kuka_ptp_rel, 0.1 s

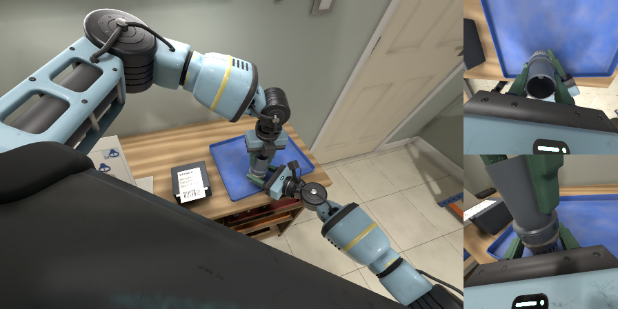R joints 55 19 -67 80 -68 22 -74, 496 87 47, 27 93 -25, 96 -28 0, 60. L joints 118 17 -119 90 -79 66 99, 493 76 121, 0 1 -100, 50 -86 -1, 48. Torso joints 472. Base. Head 23 52. Camera 139 30 585, 57 24 -78, 39 -92 0

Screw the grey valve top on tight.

R: PTP_REL {A1 0.05, A2 0.02, A3 -0.04, A4 0.05, A5 -0.03, A6 -0.04, A7 0.07}
R: GRIP(49.8)
L: PTP_REL {A1 -0.36, A2 0.36, A3 0.75, A4 0.41, A5 -1.02, A6 0.55, A7 -11.18}
L: GRIP(38.3)
